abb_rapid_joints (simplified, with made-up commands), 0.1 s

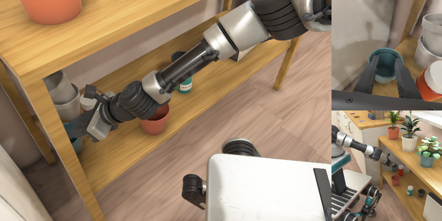R joints 66 115 57 72 -7 -20 95, 658 -243 110, 78 -8 -62, -10 -99 0, 35. Torso joints 26. Camera 332 215 755, 8 -65 -75, -99 -12 0
MoveAbsJ [66.3,115.0,56.9,72.0,-7.1,-20.0,94.6], v10, fine, tool0;
g_MoveTo 35.1;
Set_torso [26.3];

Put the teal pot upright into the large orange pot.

MoveAbsJ [66.1,115.0,56.9,71.8,-7.0,-20.0,94.6], v10, fine, tool0;
